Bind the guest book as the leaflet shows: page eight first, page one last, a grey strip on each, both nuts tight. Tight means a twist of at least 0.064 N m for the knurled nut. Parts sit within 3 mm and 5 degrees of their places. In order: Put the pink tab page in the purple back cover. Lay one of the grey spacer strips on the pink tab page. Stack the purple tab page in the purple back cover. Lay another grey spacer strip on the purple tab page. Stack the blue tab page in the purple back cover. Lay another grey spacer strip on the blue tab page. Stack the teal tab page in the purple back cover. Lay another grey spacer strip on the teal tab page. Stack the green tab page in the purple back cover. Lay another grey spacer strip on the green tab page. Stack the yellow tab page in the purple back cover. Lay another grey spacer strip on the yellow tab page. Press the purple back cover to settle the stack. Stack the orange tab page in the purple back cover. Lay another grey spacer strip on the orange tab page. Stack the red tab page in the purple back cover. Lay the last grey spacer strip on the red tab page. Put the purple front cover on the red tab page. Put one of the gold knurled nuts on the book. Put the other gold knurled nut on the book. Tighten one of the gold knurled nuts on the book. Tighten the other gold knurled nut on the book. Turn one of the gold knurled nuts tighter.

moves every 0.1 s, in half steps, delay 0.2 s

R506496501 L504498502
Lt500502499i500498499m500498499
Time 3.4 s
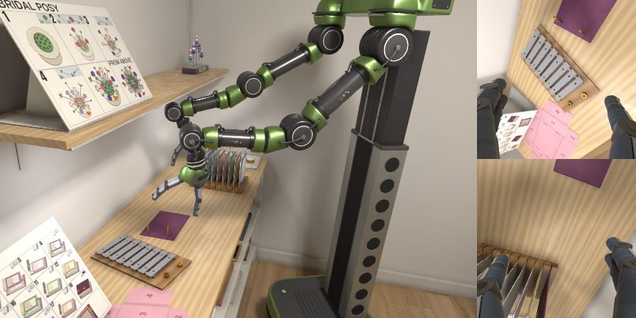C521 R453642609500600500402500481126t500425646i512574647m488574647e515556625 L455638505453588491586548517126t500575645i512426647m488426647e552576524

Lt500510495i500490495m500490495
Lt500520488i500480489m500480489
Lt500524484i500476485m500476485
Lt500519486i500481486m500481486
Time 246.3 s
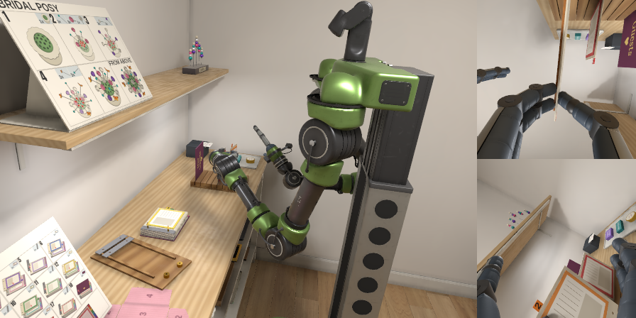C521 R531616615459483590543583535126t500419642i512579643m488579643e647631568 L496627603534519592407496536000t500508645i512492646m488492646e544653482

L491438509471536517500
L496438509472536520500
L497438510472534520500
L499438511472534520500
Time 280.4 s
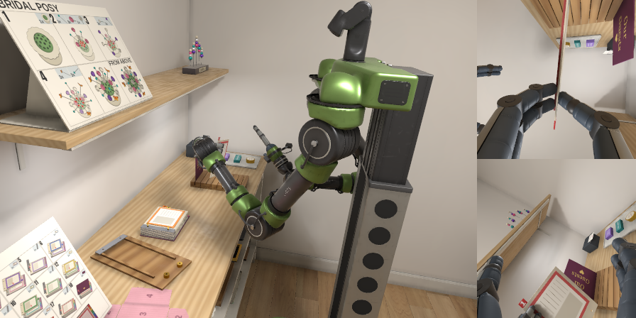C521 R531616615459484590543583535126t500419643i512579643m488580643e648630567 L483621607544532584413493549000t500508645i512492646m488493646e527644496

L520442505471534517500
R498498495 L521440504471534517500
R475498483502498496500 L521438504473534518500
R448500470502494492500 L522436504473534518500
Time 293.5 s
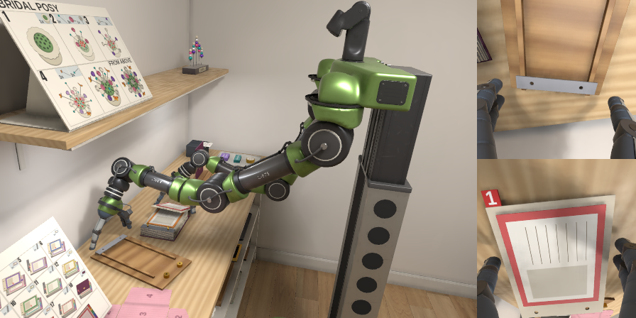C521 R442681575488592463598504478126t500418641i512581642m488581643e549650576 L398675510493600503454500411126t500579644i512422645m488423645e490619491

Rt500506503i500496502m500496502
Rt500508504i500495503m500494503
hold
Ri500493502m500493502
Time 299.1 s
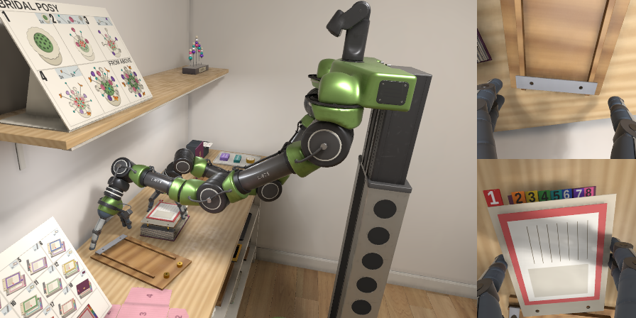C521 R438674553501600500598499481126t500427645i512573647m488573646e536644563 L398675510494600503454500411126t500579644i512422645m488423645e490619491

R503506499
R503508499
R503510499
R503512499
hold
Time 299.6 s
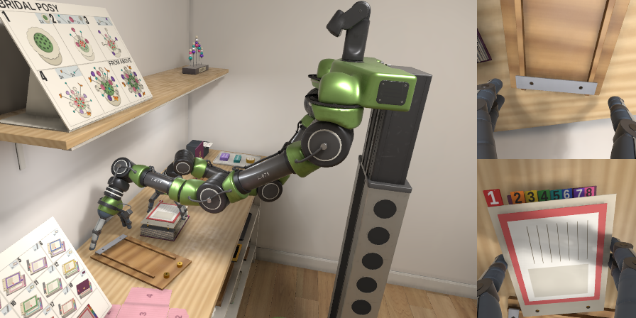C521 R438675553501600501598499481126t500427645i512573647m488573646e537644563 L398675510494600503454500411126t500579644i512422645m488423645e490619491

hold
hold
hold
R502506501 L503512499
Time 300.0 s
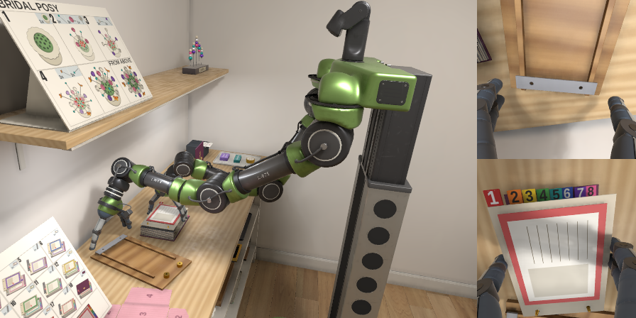C521 R438677553501600501598499481126t500427645i512573647m488573646e537645563 L398675510494600503454500411126t500579644i512422645m488423645e490619491

R502514501 L504526500498500499500
R502514501 L504534500
L504530500
L503524499
L503520499
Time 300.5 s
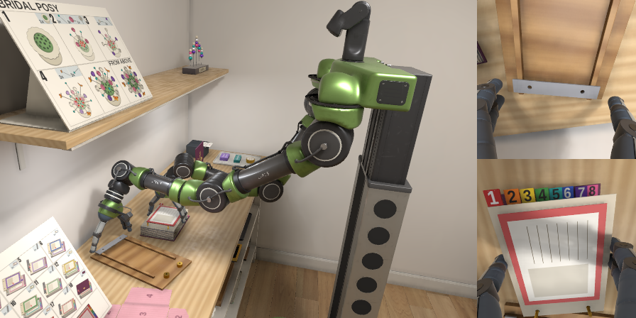C521 R438679553501600501598499481126t500427645i512573647m488573646e538645563 L398678510494600503454500411126t500579644i512422645m488423645e490618491

L503512499
hold
Ri500495502m500493503 L503500499
hold
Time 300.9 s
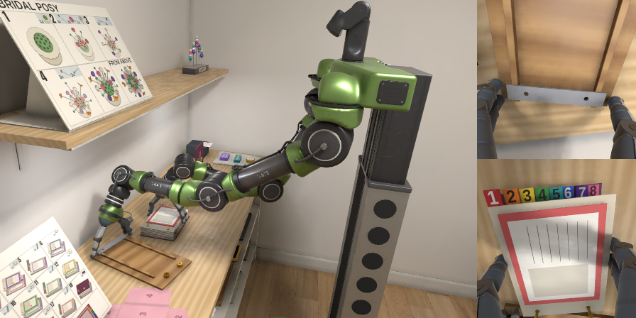C521 R438679553501600501598499481126t500427645i512573647m488573646e538645563 L398682510494600502455499411126t500579644i512422645m488423645e489618491

hold
Rt500504501i500497501m500496501 Lt500492502i500508502m500508502
Rt500499500i500499500m500500499 Li500510502m500510502
Rt500498500i500502500m500501500 Lt500495502
Rt500498500i500503499m500503499 Lt500498501i500502501m500502501
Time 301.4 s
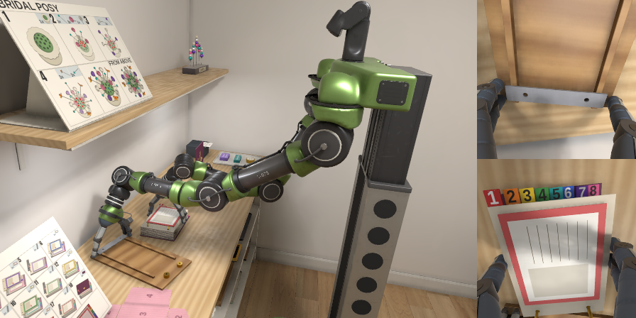C521 R438679553501600501598499481126t500426645i512574646m488573646e538645563 L398683510494600502454499411126t500575645i512426646m488426646e489618491

Rt500497499i500504498m500504499 Lt500493503i500503502m500503502
Rt500495497i500505497m500505497 Lt500489503i500505502m500505502
Ri500503498m500504498 Lt500490503i500507502m500507502
Li500508502
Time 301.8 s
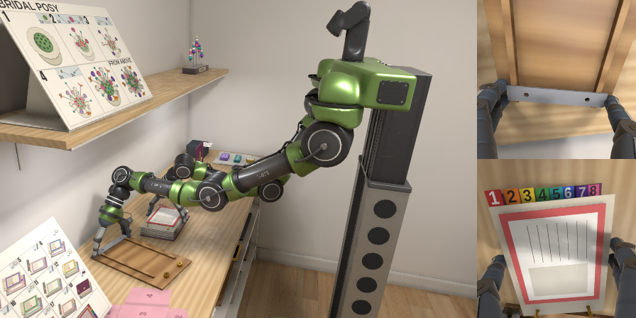C521 R438679553501600501598499481126t500423644i512577645m488577645e538645563 L398683510494600502454499411126t500573646i512429646m488429646e489618491

R503484499 Lm500508502
R503454499
R509428504504500502500
R520418514508500506500
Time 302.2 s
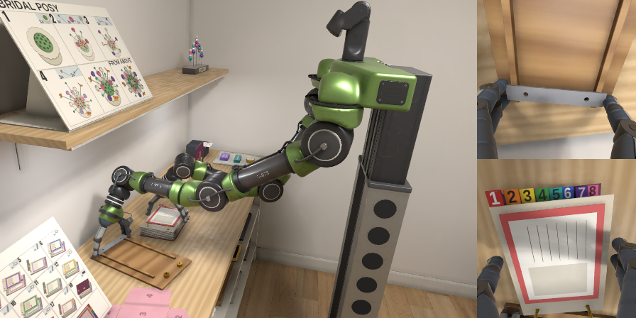C521 R438678553501600501598499481126t500419642i512579644m488580644e538645563 L398683510494600502454499411126t500572646i512429646m488429646e489618491

R540424531515502514500
R561440548522504524500
R579454562528506529500 L504486500
R588462566531508531500 L504464500
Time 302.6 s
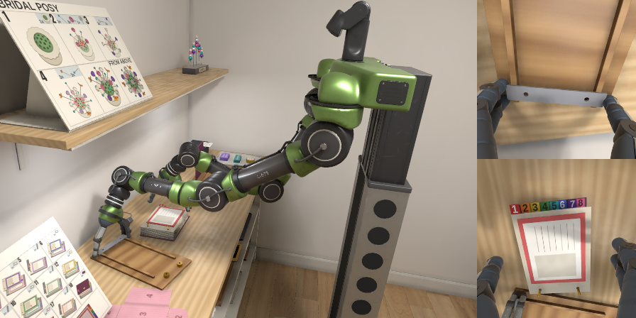C521 R441665556495600506598506480126t500419642i512579644m488580644e538645563 L398683510494600502454499411126t500572646i512429646m488429646e489618491

R590464567534508530500 L505448503500504500500
R589464564534508530500 L509442504500512500500
R586464561534508530500 L517448511503524499500
R585464558537508529500 L526456515504534497500
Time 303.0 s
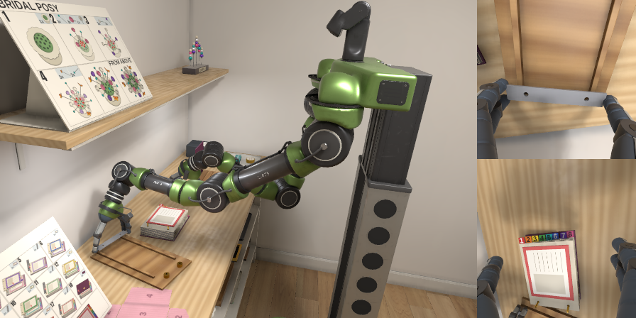C521 R455658567478595524594527479126t500419642i512579644m488580644e555652565 L398677510494600502453499411126t500572646i512429646m488430646e490618491

R585462553537510529500 L532460520504542497500
R586462552538510528500 L536466522503546499500
R584462551538510528500 L539470524503548499500
R584462551538510528500 L541476525503548499500
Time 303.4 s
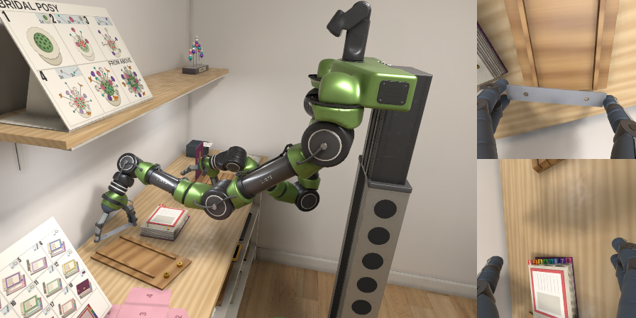C521 R469652578464582543586547482126t500419642i512579644m488580644e575656568 L402670513496600505437501422126t500572646i512429646m488430646e494624490

R584460551539510526500 L544482524501548498500
R584458551539510526500 L547490526500550500500
R585456553539510526500 L549494527500550500500
R585456553539510526500 L553498528500548500500
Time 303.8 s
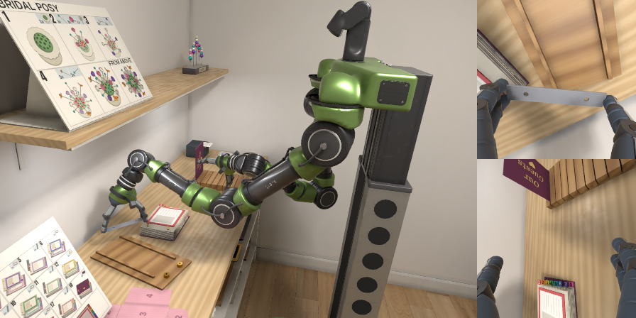C521 R483645587455564562577563490126t500419642i512579644m488580644e595655574 L409666517498600507418502443126t500572646i512429646m488430646e500630489

R585454553539510526500 L553498528500548500500
R585454553539510526500 L556500528500548500500
R586452552539510526500 L556500528502548501500
R586450552539510524500 L556502528501548503500
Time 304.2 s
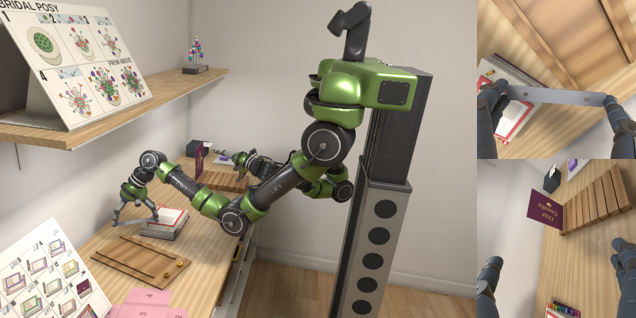C521 R497637597451542576566575501126t500419642i512579644m488580644e613651581 L417666522500600507405502469126t500572646i512429646m488430646e507636488

R589448551539510524500 L554502527501548503500
R589446551541510525500 L554502527499548502500
R589446546539512524500 L550500525500544500500
R589446542539512524500 L542500519500536500500
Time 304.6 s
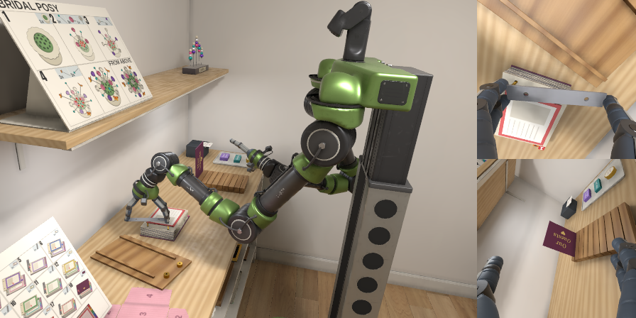C521 R512628606451517585555582516126t500419642i512579644m488580644e629642585 L427666527501600507400501497126t500572646i512429646m488430646e514641486

R581450534536512522500 L530500512502526501500
R570458526530510520500 L517500506
R548470515521508512500
hold
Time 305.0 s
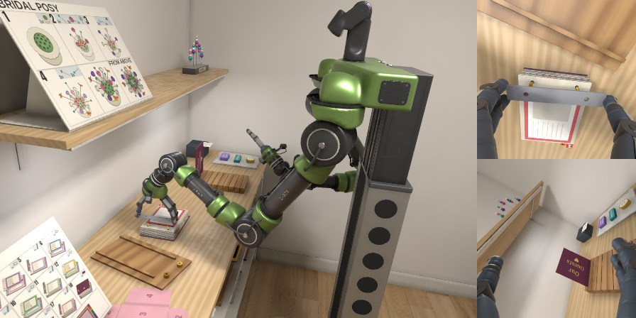C521 R526619613456491589545584530126t500419642i512579644m488580644e644633577 L433666530501600506402500518126t500572646i512429646m488430646e519644485

R510492503505502503500
hold
hold
hold
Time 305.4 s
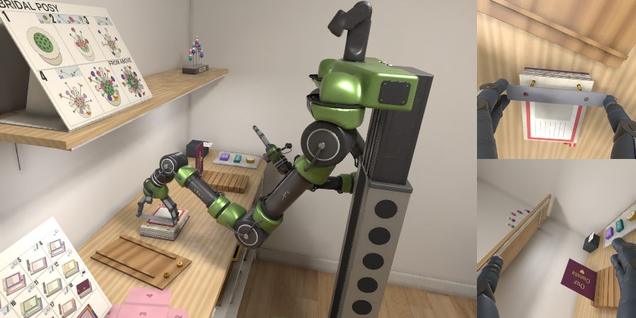C521 R531616615459483590543583535126t500419642i512579644m488580644e647631568 L434666530501600507402500519126t500572646i512429646m488430646e520644485

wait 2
L502514501502500501500
L503528504
L504534502504500500500
L504526502
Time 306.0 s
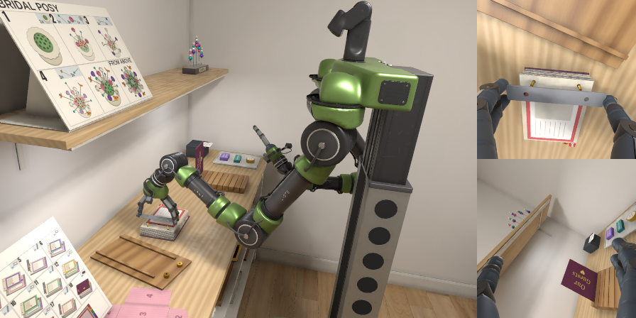C521 R531616615459483590543583535126t500419642i512579644m488580644e647631568 L434667530501600507402500519126t500572646i512429646m488430646e520644485

L503520499
L501516498
L501516498
L501514498
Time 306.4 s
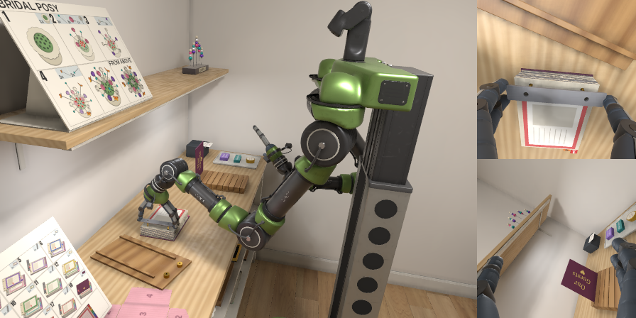C521 R531616615459483590543583535126t500419642i512579644m488580644e647631568 L434672531501600509402500519126t500572646i512429646m488430646e521646483

L503510499
hold
hold
hold
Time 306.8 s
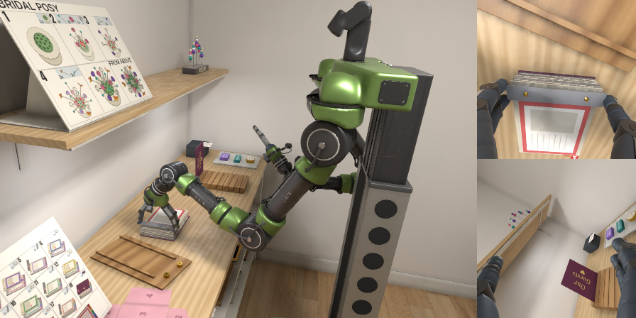C521 R531616615459483590543583535126t500419642i512579644m488580644e647631568 L434675531502600509402500519126t500572646i512429646m488430646e522646483

L501502498
L501504498
L501506498
L500504500
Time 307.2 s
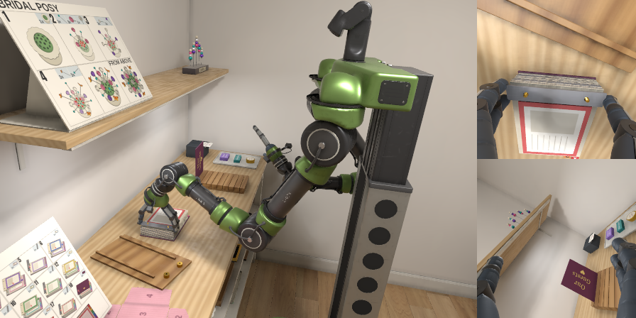C521 R531616615459483590543583535126t500419642i512579644m488580644e647631568 L434675531501600509402500519126t500572646i512429646m488430646e522646483

hold
L502500501
L503500499
L504500497
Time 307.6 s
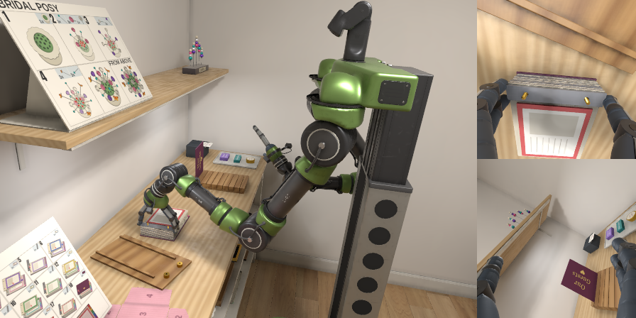C521 R531616615459483590543583535126t500419642i512579644m488580644e647631568 L434676531502600509402500519126t500572646i512429646m488429646e522646483

L504502497
L502500496
L501500498
hold
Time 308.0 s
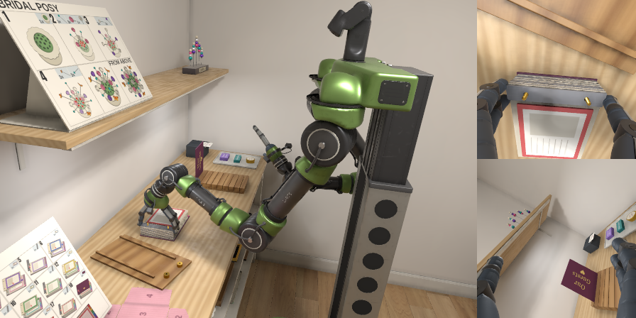C521 R531616615459483590543583535126t500419642i512579644m488580644e647631568 L434676531501600509402500519125t500572646i512429646m488430646e523646483

hold
Lt500496501i500504501m500503501
Lt500501500i500500501m500501500
Lt500501500i500498500m500498500
Lt500502500i500497500m500497500
Lt500503499i500496499m500496500
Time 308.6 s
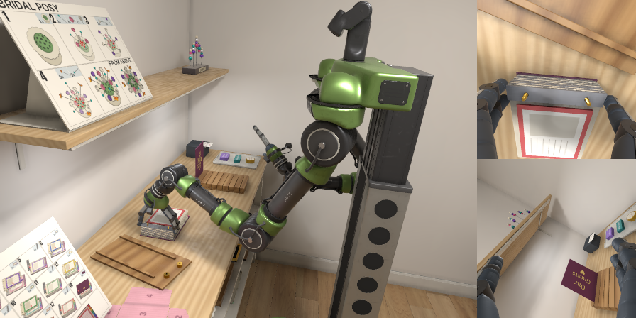C521 R531616615459483590543583535126t500419642i512579644m488580644e647631568 L434676531501600509402500519126t500574645i512428646m488429646e523646483

Lt500505498i500495498m500495498
hold
Lt500502499i500498499m500498499
hold
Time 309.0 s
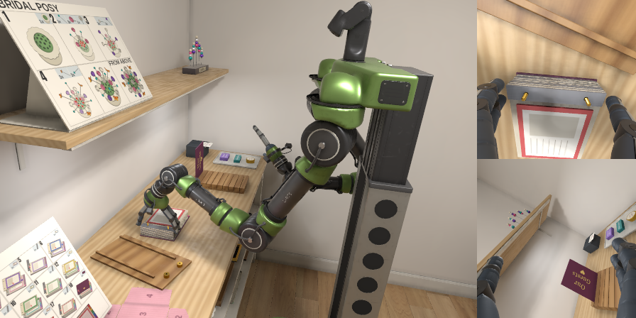C521 R531616615459483590543583535126t500419642i512579644m488580644e647631568 L434677531501600509402500519126t500578644i512423645m488424645e523646483

hold
L503496499
L503488499
L503480499
L501470498
L503472499
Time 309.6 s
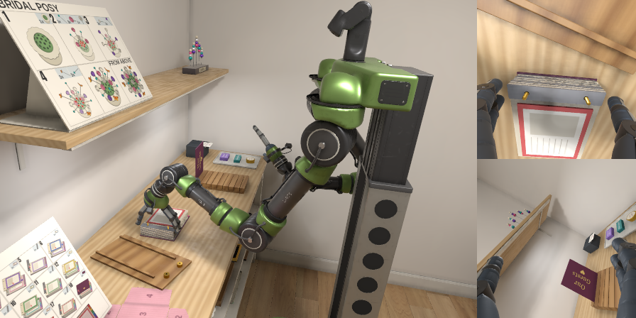C521 R531616615459483590543583535126t500419642i512579644m488580644e647631568 L434676531501600509402500519126t500579643i512422644m488422645e523646483

L501480498
L503490499
hold
hold
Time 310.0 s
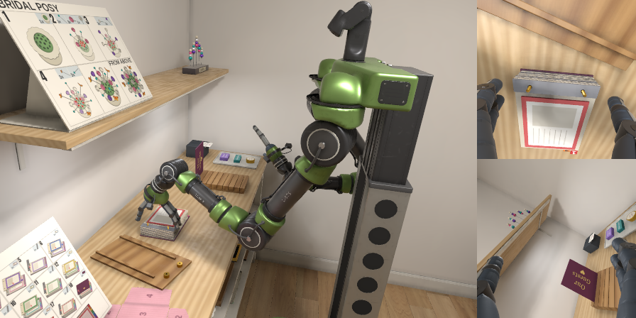C521 R531616615459483590543583535126t500419642i512579644m488580644e647631568 L434672531501600509402500519126t500579643i512422644m488422645e521646483

hold
L501482498t500493502i500508502m500508502
L501466498t500489502i500512502m500512502
L502454501i500510502m500510502
L502452505t500487501i500513501m500513501
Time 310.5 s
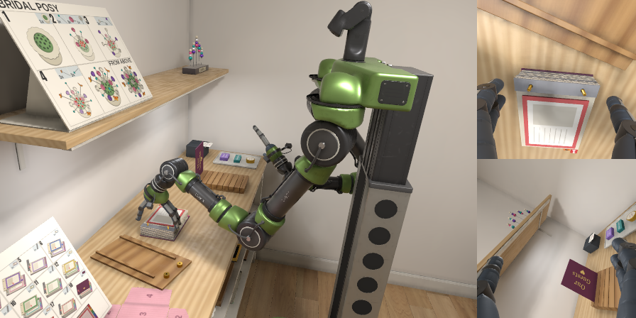C521 R531616615459483590543583535126t500419642i512579644m488580644e647631568 L434670531501600509402500519126t500575644i512426646m488426646e521646483

L505456518505500498500t500488500i500512500m500512500
L505462530510502498500t500489500i500511500m500511500
L507470539515502496500t500489500i500511500m500511500
L508474546517504497500t500489500i500512500m500512500
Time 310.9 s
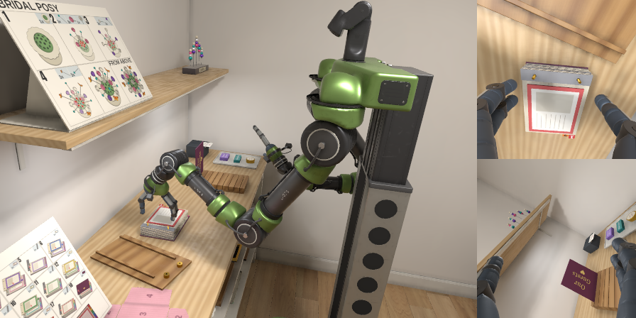C521 R531616615459483590543583535126t500419642i512579644m488580644e647631568 L434663533502599510402500519100t500559646i512442647m488442647e519644485

L509482554520504496500t500489500i500512500m500511500
L509488563521504495500t500489500i500512500m500511500
L511492568523504494500t500489500i500512500m500512500
L512494571523504494500t500489500i500512500m500512500
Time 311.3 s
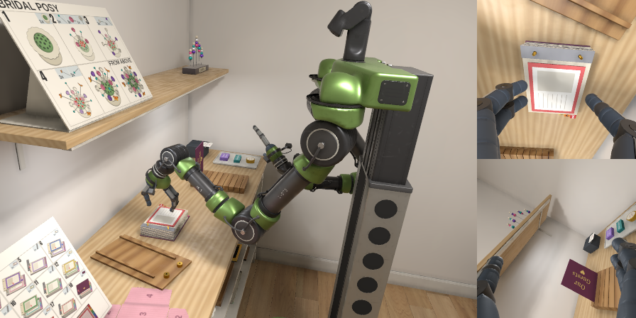C521 R531616615459483590543583535126t500419642i512579644m488580644e647631568 L435659541504598520402500521074t500547646i512455647m488455647e517643487

L513496569525504495500t500488500i500512500m500512500
L513498569524502496500t500488500i500512500m500512500
L511498568524502496500t500487500i500512500m500512500
L513496569525502495500t500493500i500504500m500505500
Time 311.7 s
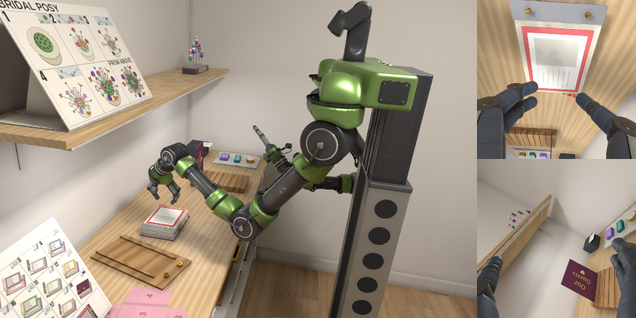C521 R531616615459483590543583535126t500419642i512579644m488580644e647631568 L437658554508594532403501523047t500533646i512469647m488468647e516641489

L513496569525504495500t500492497i500506498m500506498
L513496569525504495500t500496500i500504500m500504500
L513498569523502494500t500494498i500505499m500505499
L513496569523502494500t500486495i500510497m500510497
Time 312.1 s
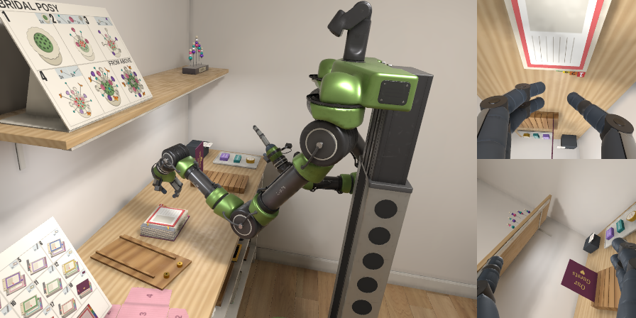C521 R531616615459483590543583535126t500419642i512579644m488580644e647631568 L439658566512588545403500524027t500522645i512478646m488478646e516641491

L513496569523502494500t500499500i500501500m500501500
L514496567524502496500t500494499i500506499m500506499
L514496567524502496500t500506503i500496502m500496502
L515496568525502495500t500505502i500498501m500498501
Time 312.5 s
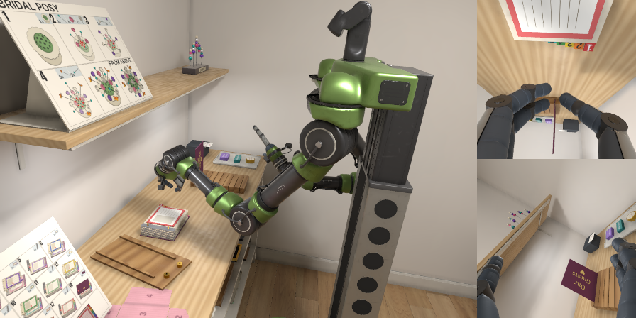C521 R531616615459483590543583535126t500419642i512579644m488580644e647631568 L441657578516581556403500526013t500514643i512484645m488484645e516639494

L515496568523502494500
L515496568523502494500
L515496568523502494500
L517496569523502494500
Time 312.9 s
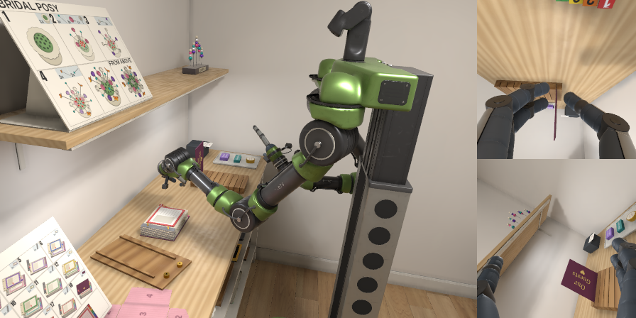C521 R531616615459483590543583535126t500419642i512579644m488580644e647631568 L443657590519572567404500527019t500519645i512482646m488482646e516638496

L517494569523500494500
L518492567522500495500
L520494568522500495500
L521494566522500495500
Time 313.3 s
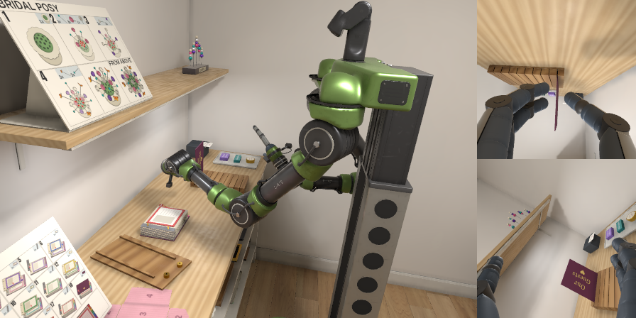C521 R531616615459483590543583535126t500419642i512579644m488580644e647631568 L446656603522562575404500528020t500519645i512482646m488482646e515636500

L521492566523500494500
L521492566521500493500
L520492563521498493500
L521492562521498495500
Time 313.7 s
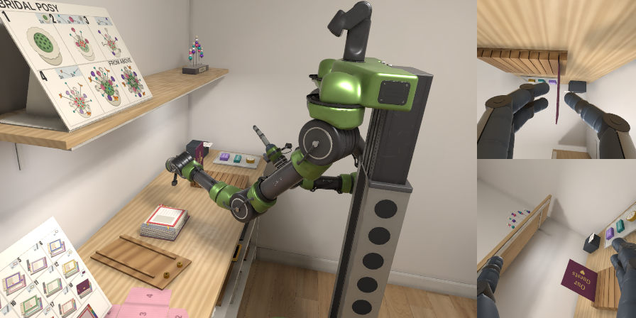C521 R531616615459483590543583535126t500419642i512579644m488580644e647631568 L449655615524551583404499528020t500519645i512482646m488482646e515634504

L520492555518498495500
L520492546515498496500
L516492539513498495500
L515494532511498496500
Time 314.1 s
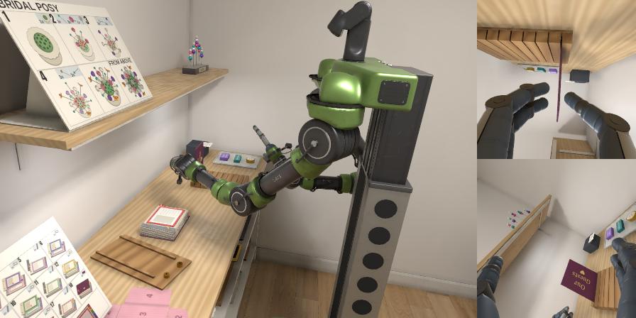C521 R531616615459483590543583535126t500419642i512579644m488580644e647631568 L452654625525541588404500528020t500519645i512482646m488482646e515631508

L510494521508498497500
L506496510
L502496501
hold
